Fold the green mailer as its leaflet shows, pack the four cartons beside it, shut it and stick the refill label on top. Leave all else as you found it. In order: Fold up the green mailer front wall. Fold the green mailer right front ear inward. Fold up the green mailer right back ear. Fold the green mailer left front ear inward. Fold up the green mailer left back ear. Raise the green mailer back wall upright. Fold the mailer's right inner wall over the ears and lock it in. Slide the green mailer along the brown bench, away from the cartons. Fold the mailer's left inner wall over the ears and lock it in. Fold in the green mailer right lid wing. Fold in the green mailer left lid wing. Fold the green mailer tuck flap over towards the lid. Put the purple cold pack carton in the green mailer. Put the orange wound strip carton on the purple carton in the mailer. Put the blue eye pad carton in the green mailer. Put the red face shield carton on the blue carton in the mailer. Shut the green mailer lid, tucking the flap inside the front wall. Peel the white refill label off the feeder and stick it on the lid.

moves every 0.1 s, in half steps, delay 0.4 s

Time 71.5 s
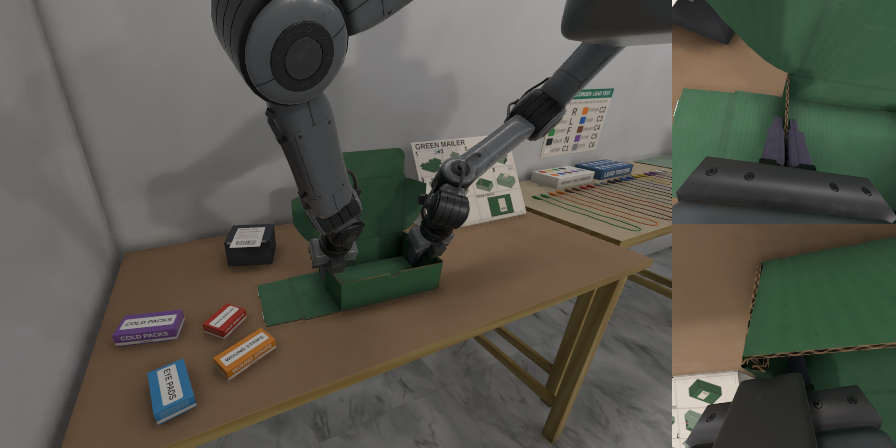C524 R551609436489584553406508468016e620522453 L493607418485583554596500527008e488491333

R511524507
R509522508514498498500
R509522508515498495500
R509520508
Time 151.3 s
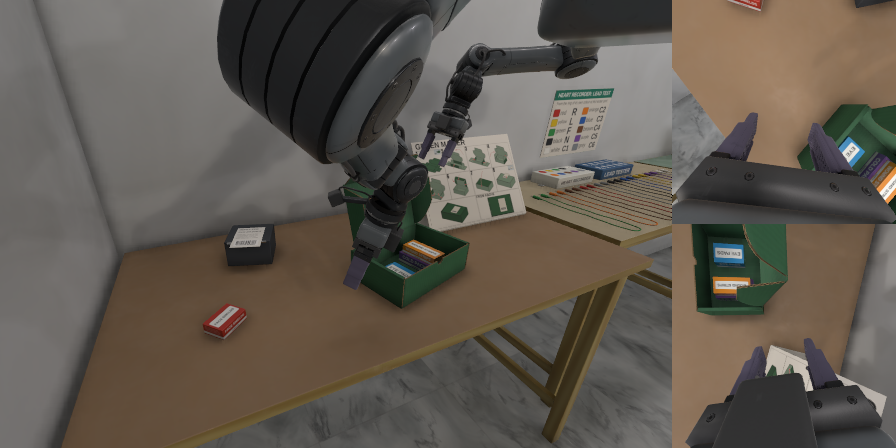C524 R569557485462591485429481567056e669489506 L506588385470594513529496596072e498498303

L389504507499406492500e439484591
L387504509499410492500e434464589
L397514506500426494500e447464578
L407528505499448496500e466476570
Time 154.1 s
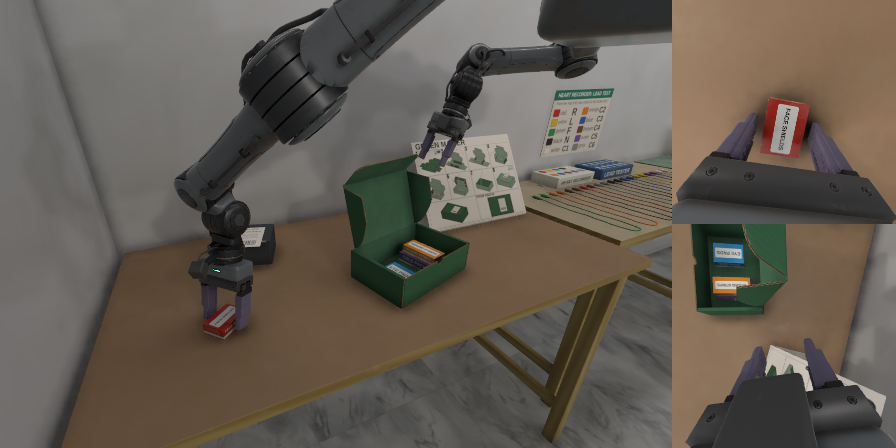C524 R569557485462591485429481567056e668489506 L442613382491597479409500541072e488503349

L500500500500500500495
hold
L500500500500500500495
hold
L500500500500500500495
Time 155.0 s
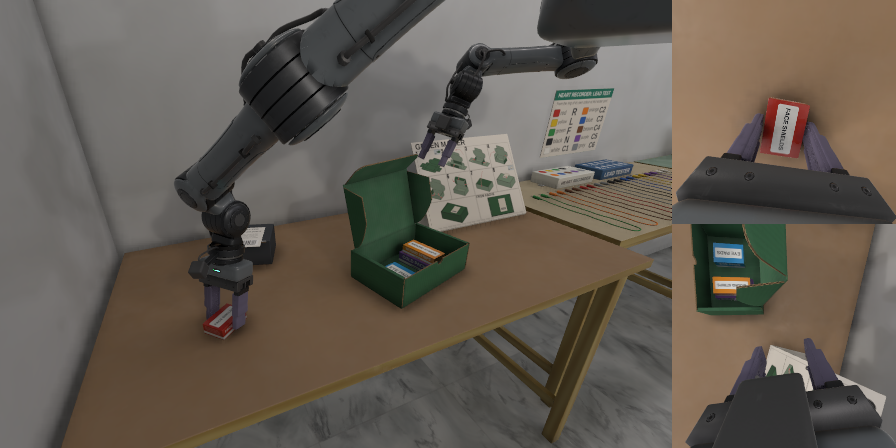C524 R569557485462591485429481567056e668489506 L442613382491597479409500541052e488503349

hold
L500484500500500500495
L500456500
L507434502
L521426506
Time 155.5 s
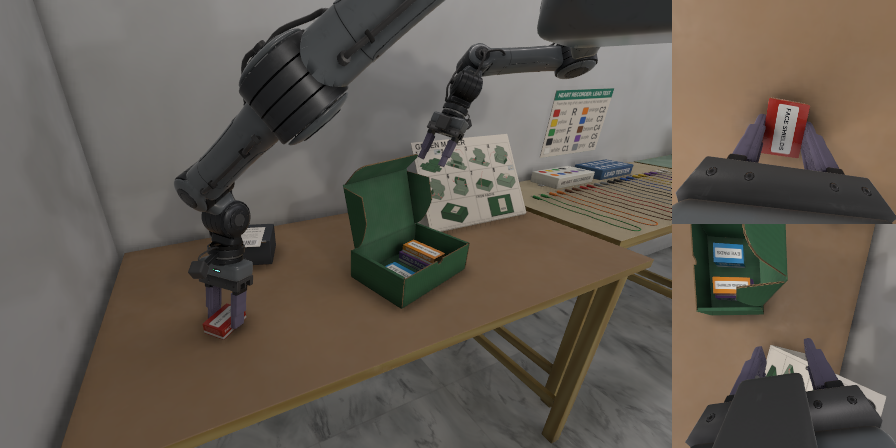C524 R569557485462591485429481567056e668489506 L442613382491597480409500541049e488503349

L533430510
L535438512499500498504
L531450511
L523466507e488482495
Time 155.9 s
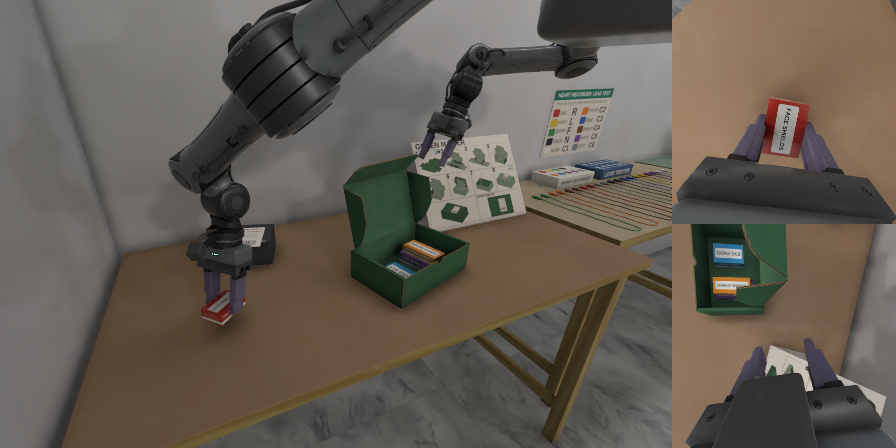C524 R569557485462591485429481567056e668489506 L443602382490597480409499541049e486501343

L514480504e487480500
hold
hold
hold
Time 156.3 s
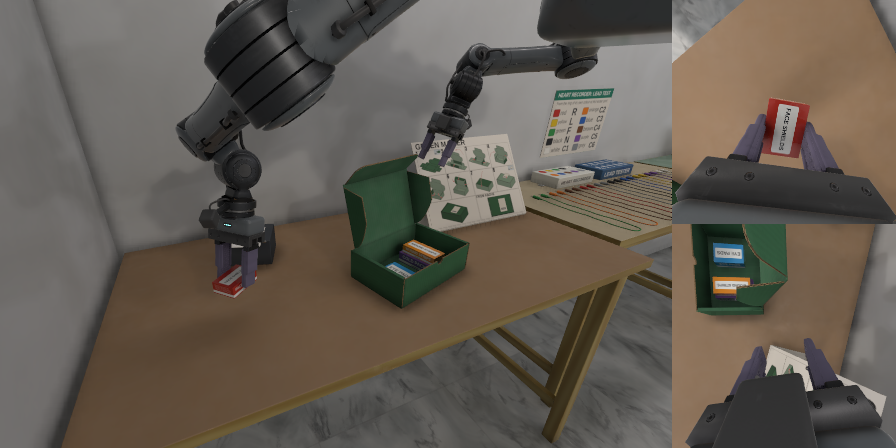C524 R569557485462591485429481567056e669489506 L450590385491597480409500541049e484498336

hold
R500496500 L500496500
R500482500e500482500 L500482500e500482500
R500466500e500464500 L500466500e500464500
R499454503e500456500 L499454503e498456501
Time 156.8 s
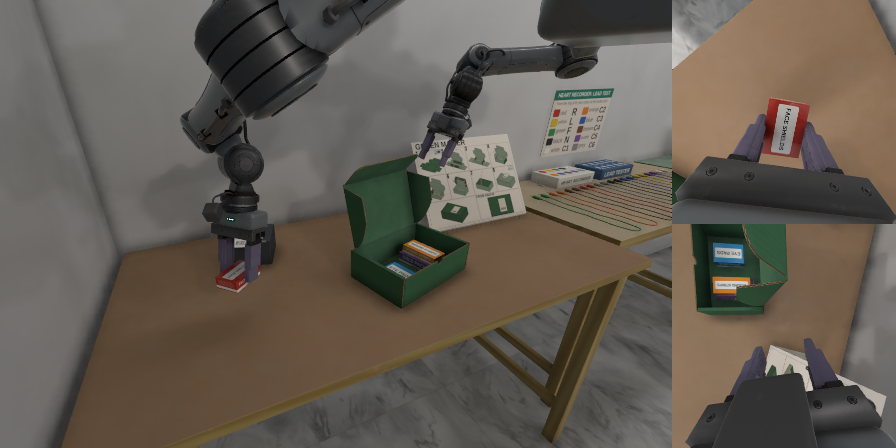C524 R569557485462591485429481567056e668489506 L451588385491597479409500541049e483495336

R500454500e498458501 L500454500e498458501
R500458500e500460500 L500458500e500460500
R500470500e499464498 L500470500e501464502
L502488499
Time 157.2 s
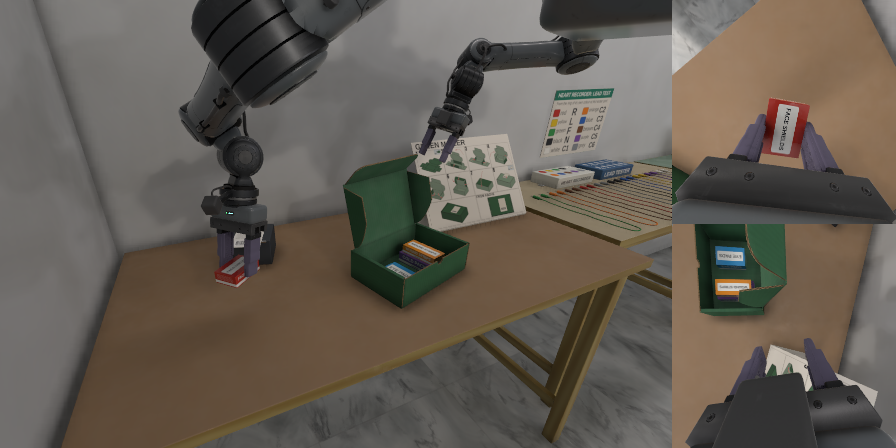C524 R569553485462591485429481567056e669484506 L451584385491597480409500541049e483491336

L502498499
hold
hold
hold
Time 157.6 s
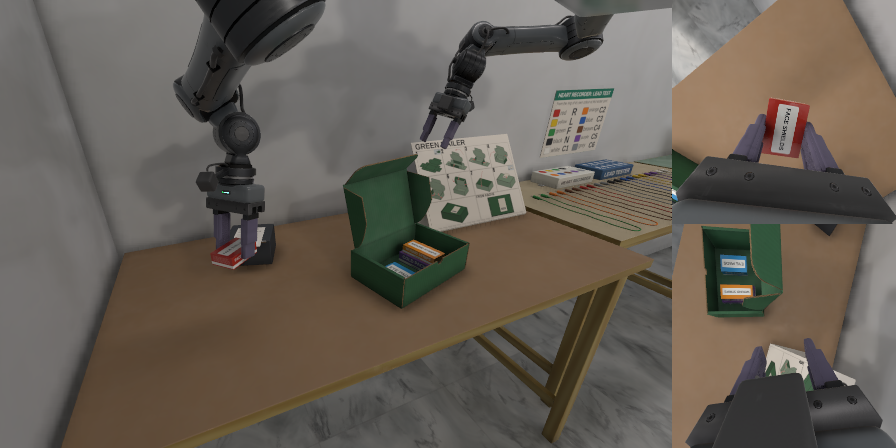C524 R569544485462591485429481567056e668476506 L451575385491597480409500541049e483482336

L549512501499534504500e500492475
L599526500498568507500e507496451
L625532495497580505500
L621530499499580504500
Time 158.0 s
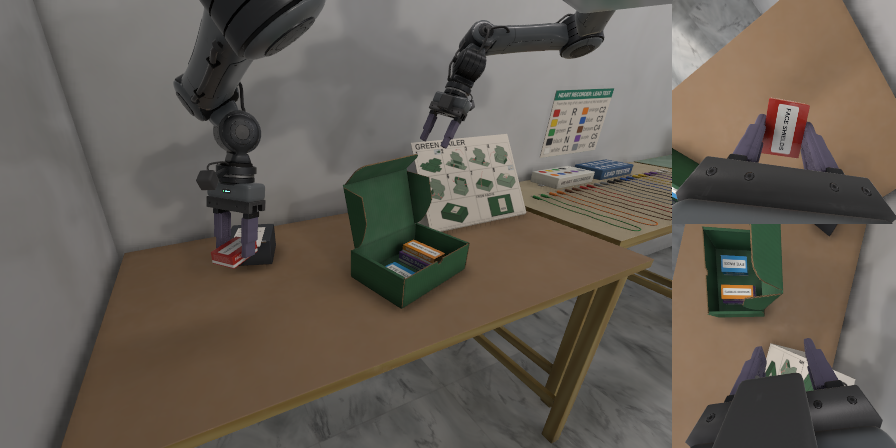C524 R569544485462591485429481567056e668475506 L452575385491597480409500541049e483482336

L616528500502578506500
L616528500500578506500
L613526504500580506500
L607520512500580506500
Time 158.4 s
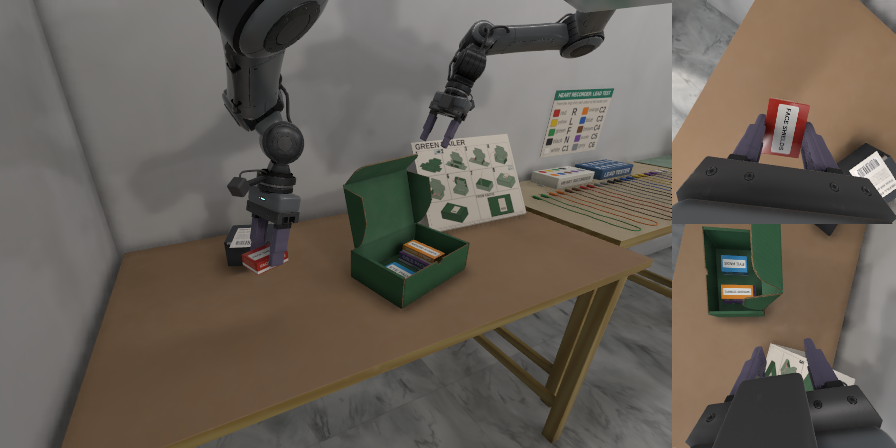C524 R570544485462591485429481567056e668475506 L469579385480597484433498574049e484482328

L610514521500584506500
L612510535500586506500
L604506548500584506500
L592504558500576506500
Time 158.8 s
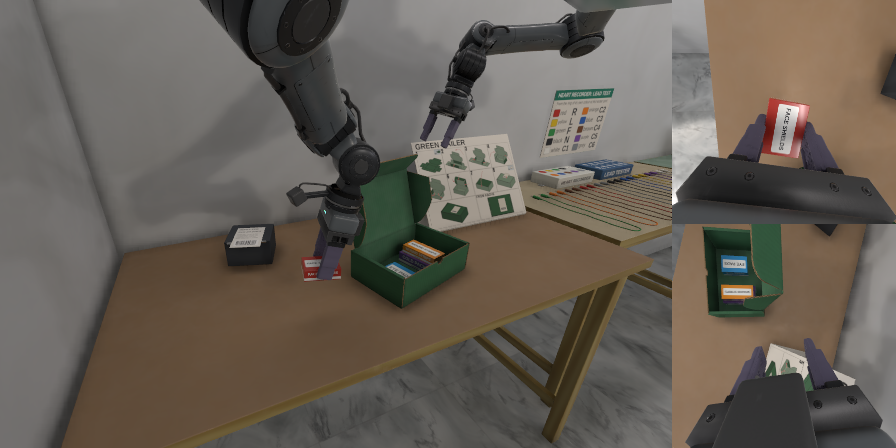C524 R569544485462591485429481567056e668475506 L494586385470595500487496599049e488483321

L579504569501554504500
L570504574501534502500
L560504569498524501500
L546504559498518501500
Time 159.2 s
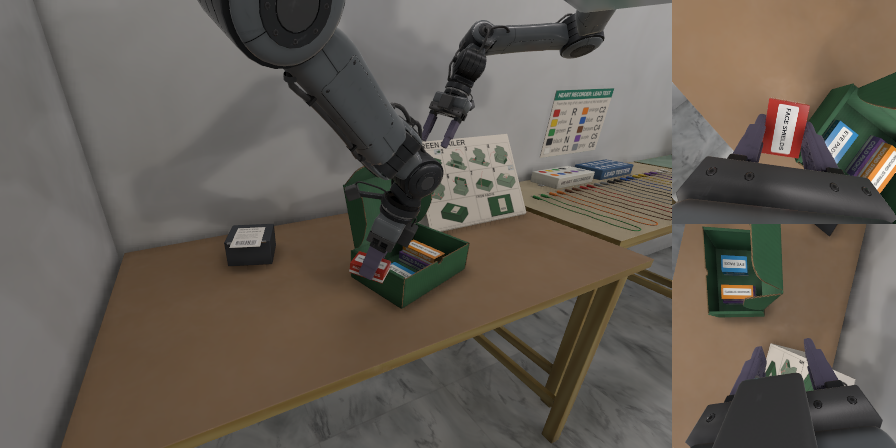C524 R569544485462591485429481567056e668475506 L519588392471594518549498587049e486484328

L531502545500512500500
L522502529500508500500
L511502513
hold
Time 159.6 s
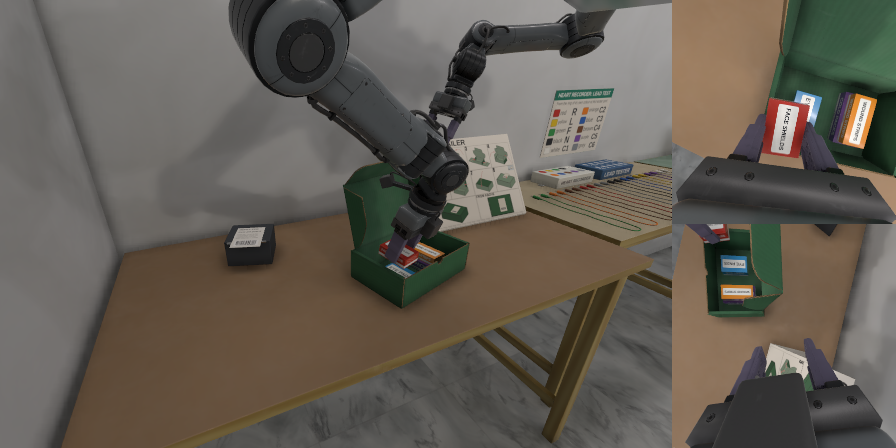C524 R569544485462591485429481567056e668475506 L535589408476593526574500567049e489491343

hold
hold
L493520511497500497500
L485542519491500492500
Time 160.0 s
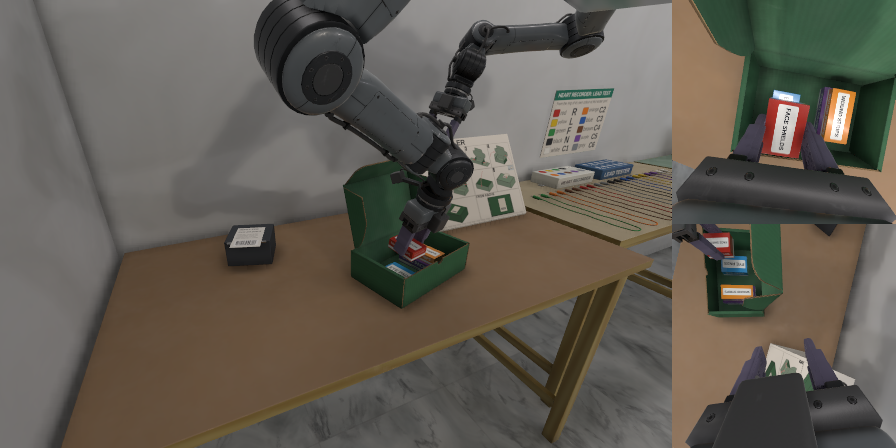C524 R569544485462591485429481567056e668475506 L540590415478594528579500562049e492495348

L488560514486500490500
L494566506486498488500
L499552503491498492500
L499532503497500497500
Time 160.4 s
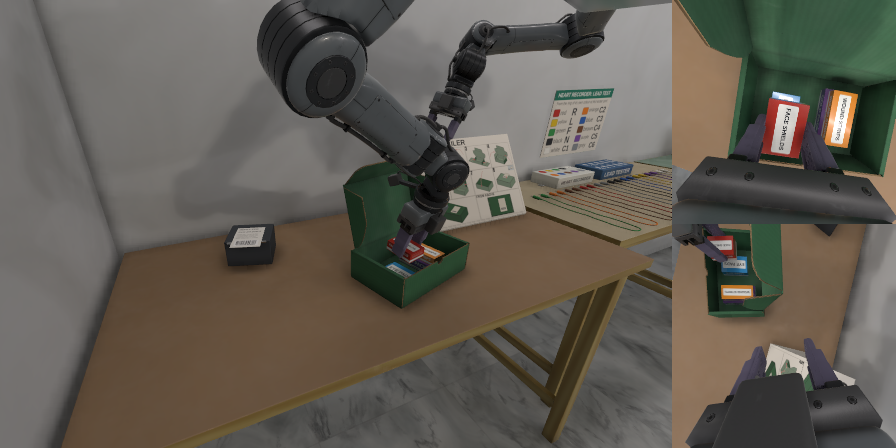C524 R569544485462591485429481567056e668475506 L539593416479594526578500562049e493496349

L500514500
hold
L499500498
hold
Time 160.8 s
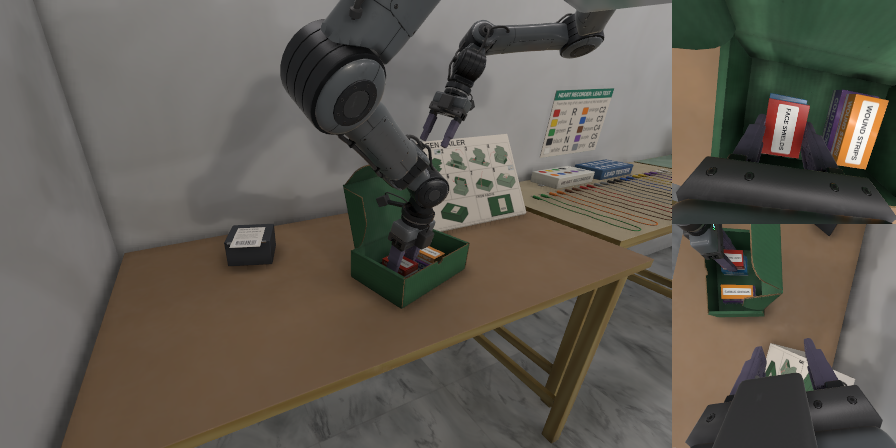C524 R569544485462591485429481567056e668475506 L537605418486597518578500563049e499501352

hold
hold
R500500500500500500495 L500500500500500500516
hold
hold
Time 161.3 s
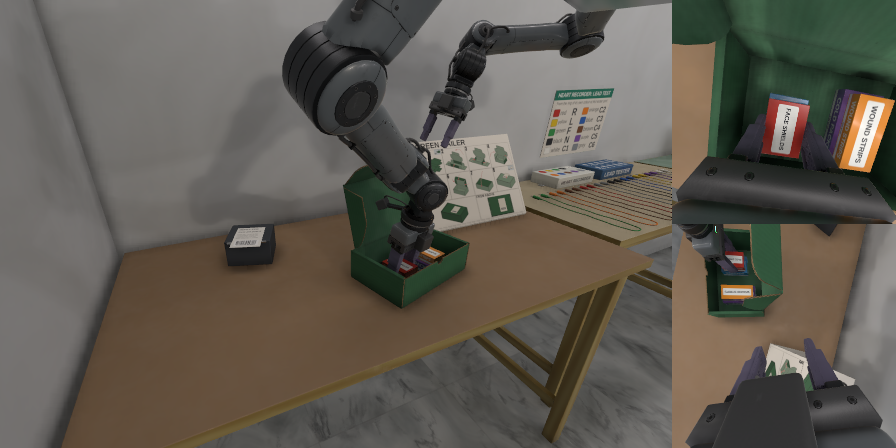C524 R569544485462591485429481567056e668475506 L537606418486597518578500562049e499501352

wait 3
R500498475498502501500 L501478496503500503500
R499498431492506502500 L505438488509500508500
R497500400489510504500 L500420473514494510500
R497498392487510504500 L489426459515482508500
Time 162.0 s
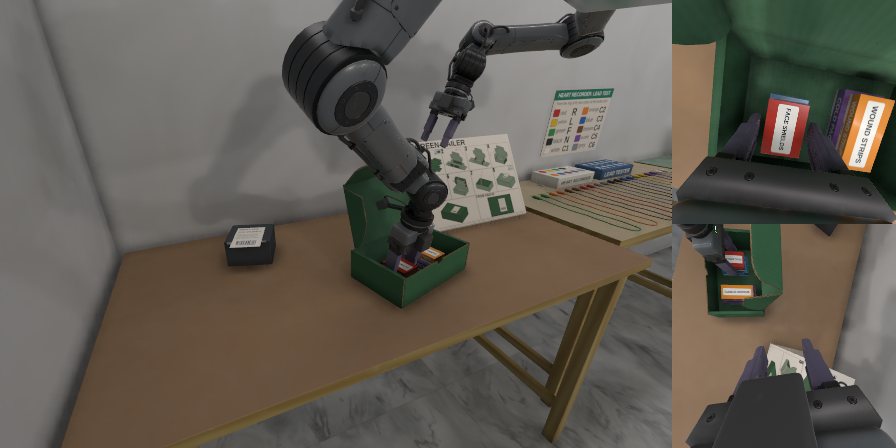C524 R569544485462591485429481567051e668475506 L537606418486597518578500562065e499501352

R495496394487510504500 L471442455513460502500
R491496402486510502500 L451462453508432491500
R477494417487508500500 L438476453505416484500
R456488441486504494500 L434480452505414484500
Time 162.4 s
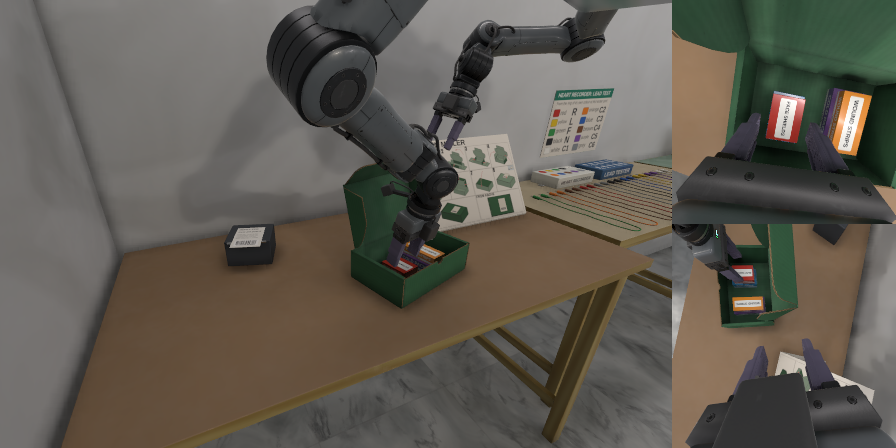C524 R569543472460590482432483571051e668478504 L538595415481595523577500564065e495497347

R434484465484502488500e389528509 L429482464507418483500e535510434
R417480485484500484500e368496526 L429486481505424477500e522510472
R409480498484500482500e364468535 L427488501503428470500e515512499
R408482507484500482500e376450532 L425492527502436455500e500510525
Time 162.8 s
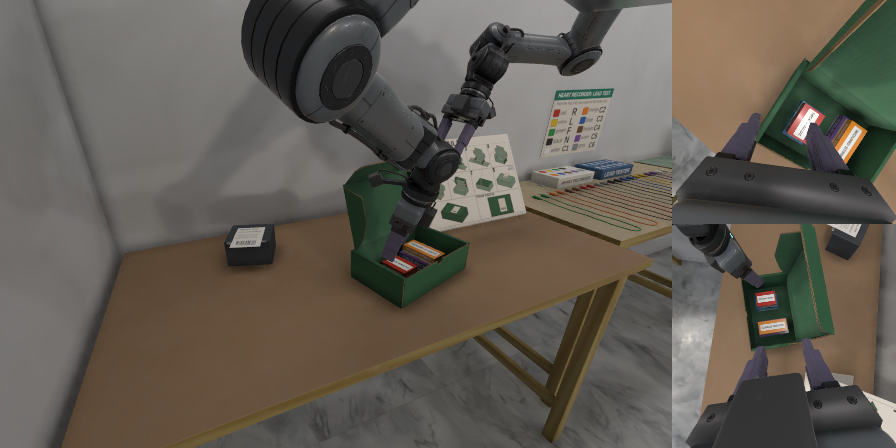C524 R567542450457587476438490577051e663488500 L529585405476595520540491591065e496495328

R416490513486498483500e393442526 L424496546503446444500
R426500518489498485500e411446516 L431494552504454446500
R438508524491500486500e427464503 L444494548504462454500e474492550
R445512526494500487500e436472496 L462498533502474468500e472486538
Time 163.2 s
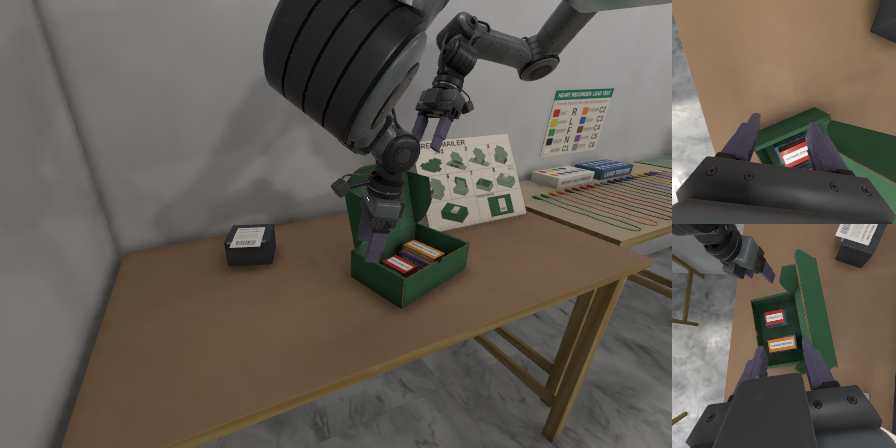C524 R549539445466587466438506578051e636488504 L513582400484598511480486597065e501497319

R453512524494498489500e442468496 L473498521502484480500e483490526
R473506515e468478498 L487498511501492491500e495496510
R493502504499500498500e492492501
hold
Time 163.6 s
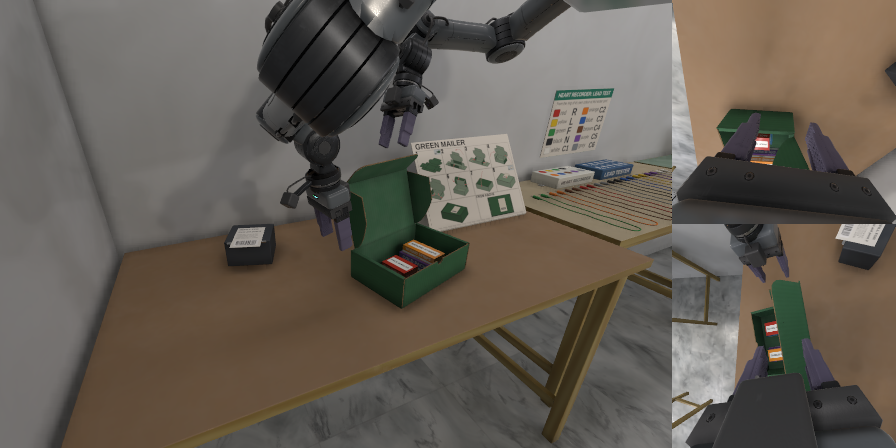C524 R533538449477588458439521577051e616477507 L498581409519597514444499583065e497497329

hold
R499528503 L500504513498500501495e493494517
R503554501 L501508523496500499500e486492536
R508556493501498497500 L501506529495500497500e489496544
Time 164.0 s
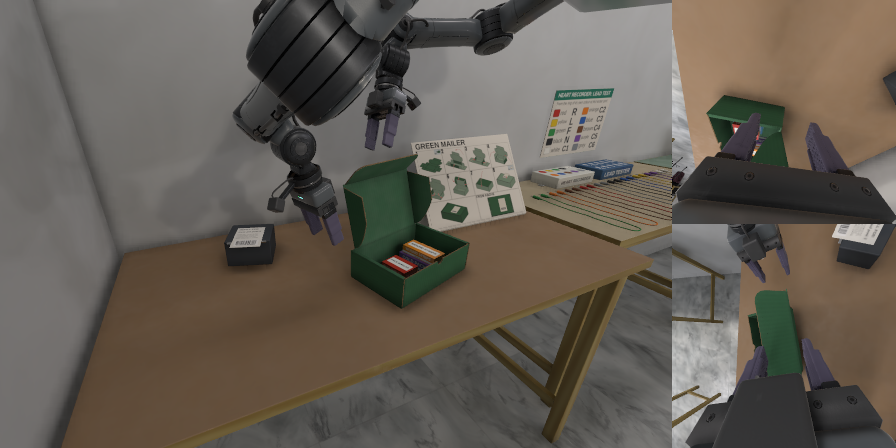C524 R526540452482588455440526576051e608473507 L495581412527595517438504578065e495496333

R515544482504498494500 L503506528495500497500e489494544
R526532469506498494500 L502506527493500498500e489490544
R535522457508496491500 L502506527493500498495e493494544
R538516454510496491500 L505506528495500497500e500498544
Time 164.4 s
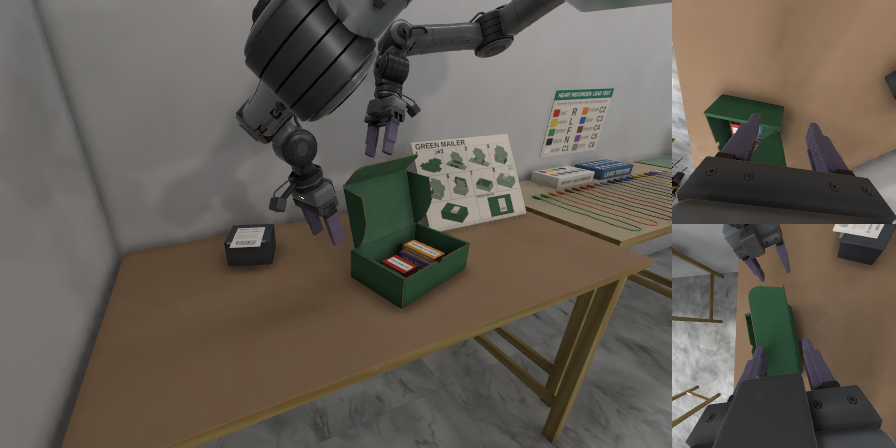C524 R526546452482588455440526576051e608475505 L495582415527595515438505578065e493495337

R539514452510496493500 L502506527495500497495e498494545
R539520452513498494500 L502506527495500497500e494490546
R536524455515498495500 L502506527495500497495e498492547
R535528457520496498500e472500484 L502508527493500498500e505496547
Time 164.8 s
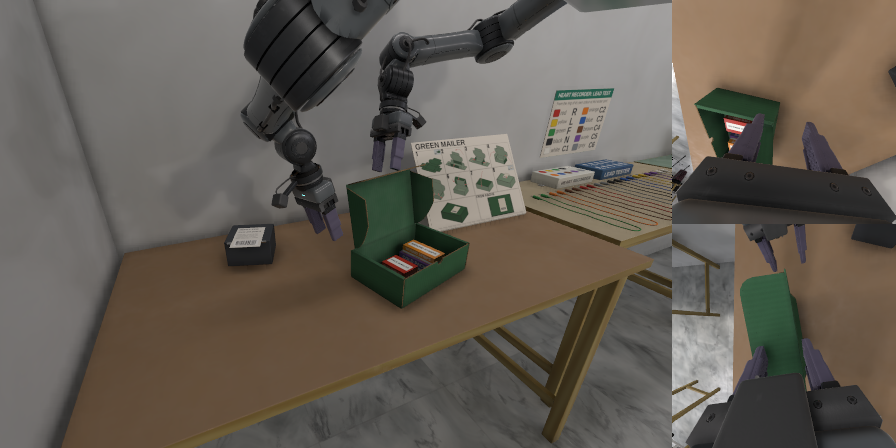C524 R532553446488590459440526575051e606478503 L495583421529595511438510578055e491494346

R533534460526496502500e462496481 L507508529493500498495
R531538460534498508500 L529516539496500499500
R530538463535500512500 L551524549496500501495
R520524477522500510500 L563530551496500499500
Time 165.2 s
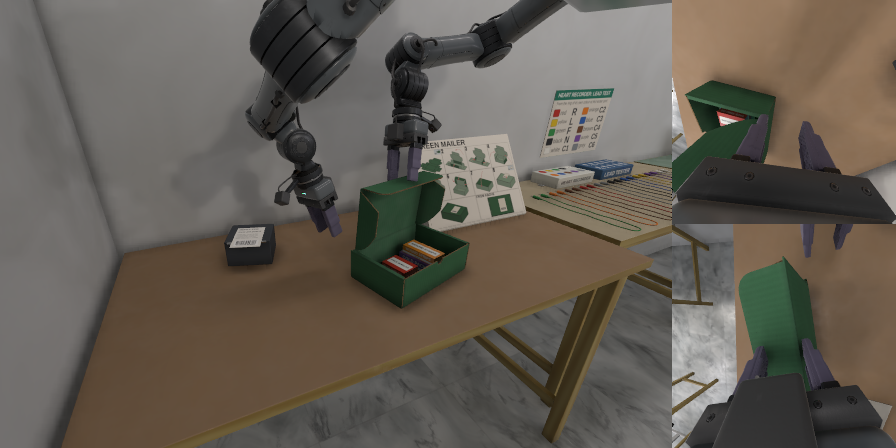C524 R540557436493594467439522576051e604481499 L496584427531595507438515577045e491492356

R506508494 L562528554496500501495
L562528554496500501500
R502500499500500500500 L563530547496500501500
L557532534
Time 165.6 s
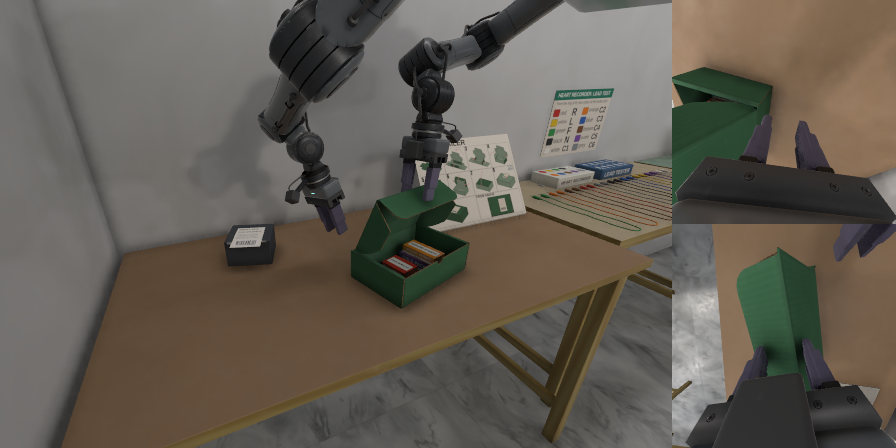C524 R547565427489599490437501578051e596483493 L502588435532595503438518577035e495493368

L552532523
R500502500 L547536514
L544534513
L529520505
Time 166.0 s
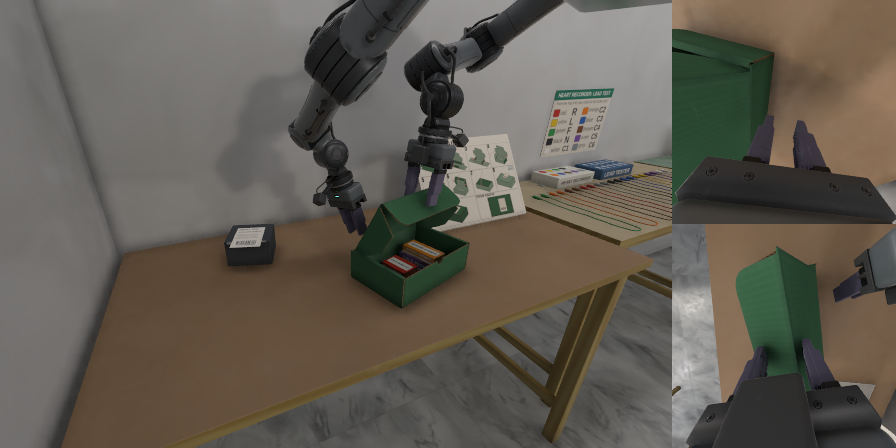C524 R548566426487599494438497578051e595484492 L516595447532595500438521576030e505495383

L509506503
hold
hold
R506514492509502503500e481498487 L503502497500502500500
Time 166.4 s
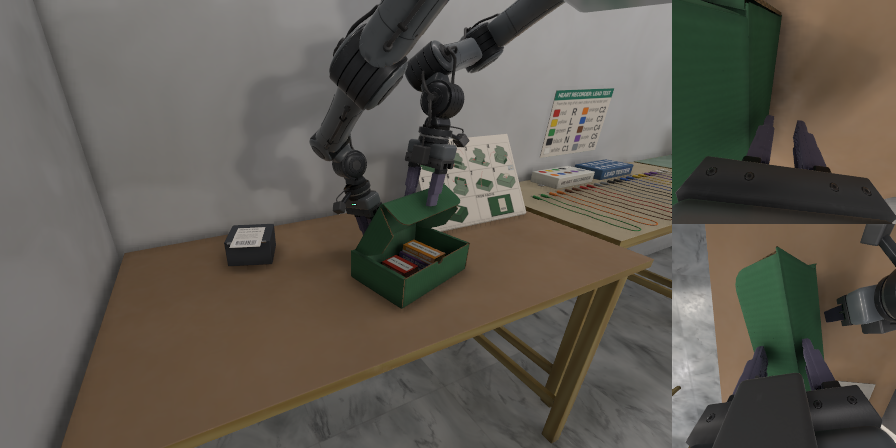C524 R548566426487599494437497578051e595484492 L526602451531595500438521576030e513497389

R512528484520502508500e467504469 L506506494
R513534481522504510500 L509510489500502500500
R511534482522504510500 L508508491500502500500
R508536487524502509500 L503504497
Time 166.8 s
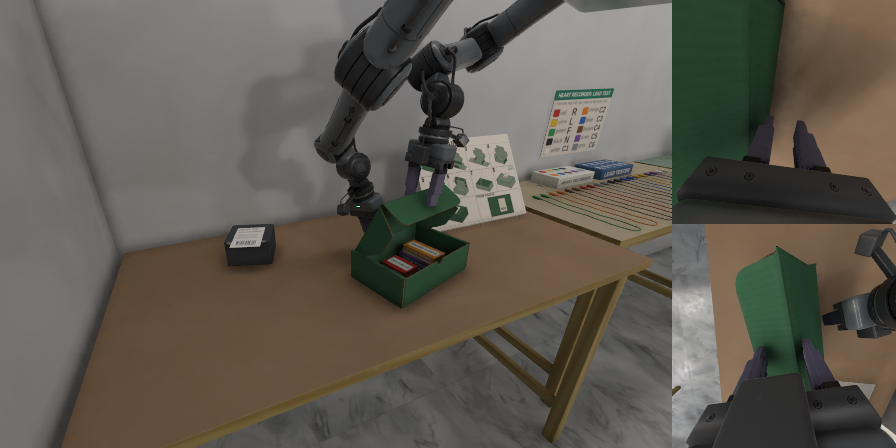C524 R548566426487599494437497578051e595484492 L528603451531595500438520576030e514498390

R507538489524502509500
R504538492521504508500 L500500500
R504538494521502506500
R503536495518502505500
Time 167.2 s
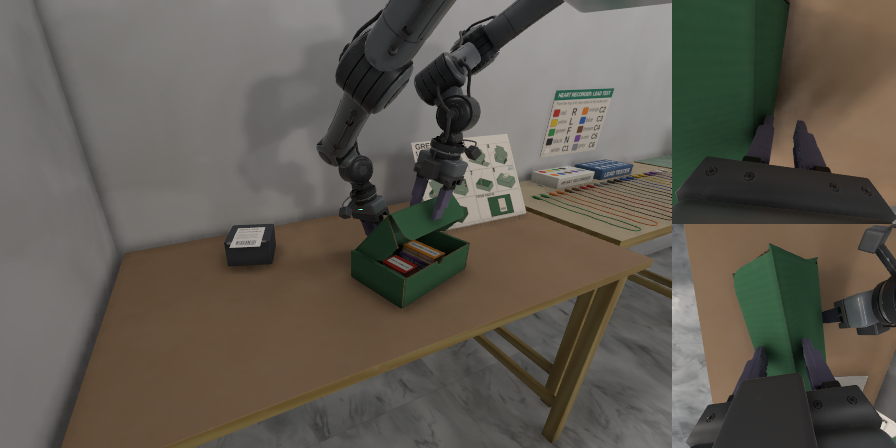C524 R551572423481598509440481578051e589486484 L529605449531595499439520577030e514499389

R503538495516502505500
R503538495515502508500
R504536494513502508500
R503522497
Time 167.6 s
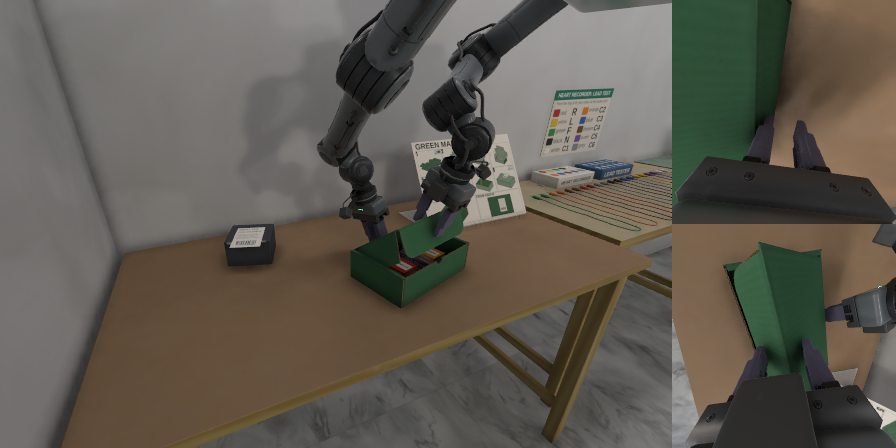C524 R552580420476594526443465574051e585493471 L529605450531595499440520577029e515499389

R500508500
R499502503
hold
R501502502497500499508
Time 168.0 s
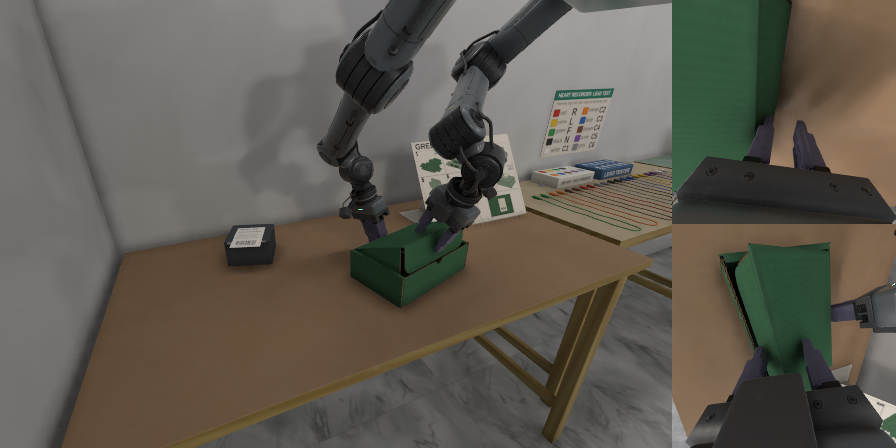C524 R553588419472589537446454570052e584497461 L529605450531595499440520577029e515499389

R502506499486500490500
R505508496472500480500e496472554
R504508494467500475500e502470558
R506508492464500474500e510478551
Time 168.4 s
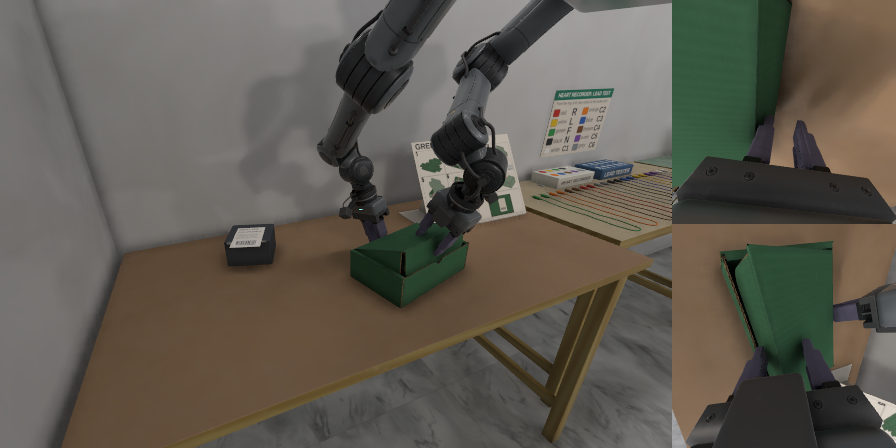C524 R553589419471588537446453570052e585498460 L529605450531595499440520577029e515499389

R505514490464500474500
R504520492467500475500
R502524493473500481500
R501526496484500490500
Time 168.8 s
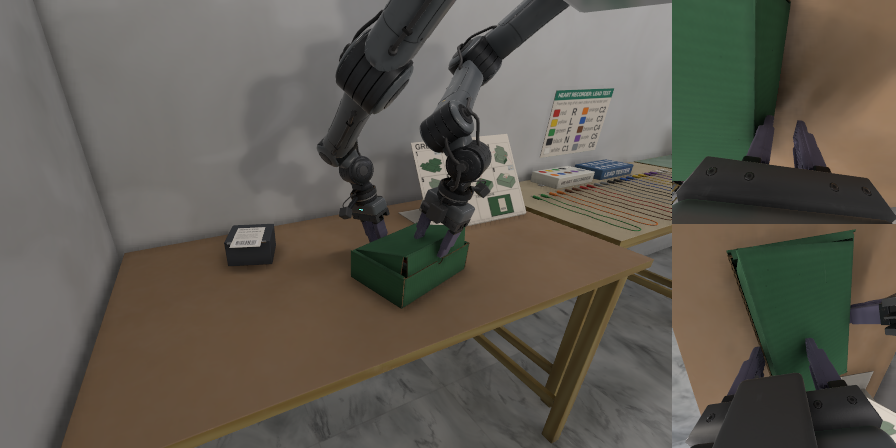C524 R554591418485597520441475577060e584494468 L529605449531595499440520577030e515499389

R501518497492500496500
hold
hold
R508462499499500498460 L487476504
